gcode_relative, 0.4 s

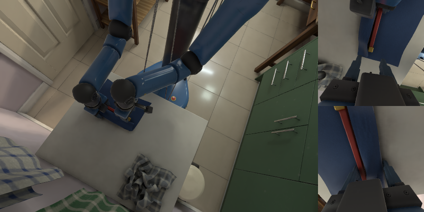R 529 -149 794, 0 0 -100, 100 -5 0, 63. L 501 -6 878, 8 0 -100, -100 0 -8, 50. Base. Camera 605 140 1521, -30 -6 -95, -45 89 8

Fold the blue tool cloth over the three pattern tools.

T1 G91 G1 X3.1 Y-0.1 Z0.6 A0.0 B0.0 C0.0 S53.7
